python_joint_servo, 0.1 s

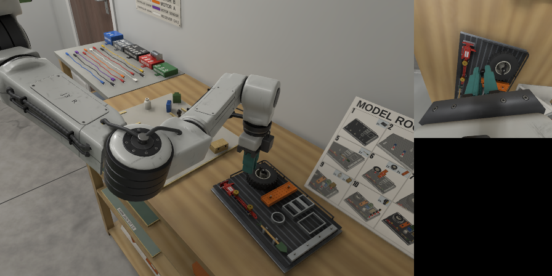R joints 81 74 -94 103 74 -90 96, 764 -312 110, -1 0 -100, 96 28 0, 12. Torso joints 469. Base. Camera 270 -661 649, 55 58 -60, 74 -67 3
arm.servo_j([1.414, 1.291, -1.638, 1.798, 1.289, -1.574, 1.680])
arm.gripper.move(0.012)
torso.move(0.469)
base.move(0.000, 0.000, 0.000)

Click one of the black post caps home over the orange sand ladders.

arm.servo_j([1.397, 1.309, -1.632, 1.611, 1.310, -1.527, 1.454])
arm.gripper.move(0.006)
